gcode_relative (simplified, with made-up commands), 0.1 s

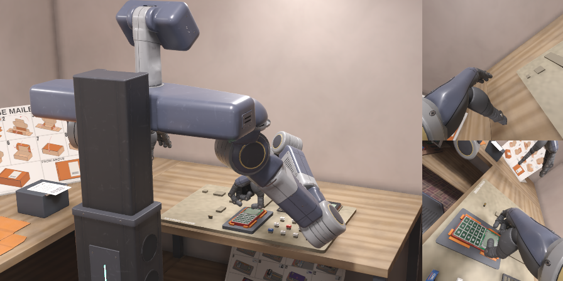R 430 -70 42, 0 1 -100, 3 100 1, 16, tips 17 25 107, 17 69 108, 6 43 74, -10 40 66, -21 39 60. L 467 250 161, 26 0 -97, -97 0 -26, 96, tips 15 12 123, 21 -106 124, 4 -106 125, -13 -107 122, -28 -104 102. Base. Camera -1191 -782 760, 86 44 -28, 45 -89 -2

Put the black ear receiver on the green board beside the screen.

T1 G91 G1 X-8.7 Y18.8 Z0.6 A0.3 B0.0 C-1.0 S9.2
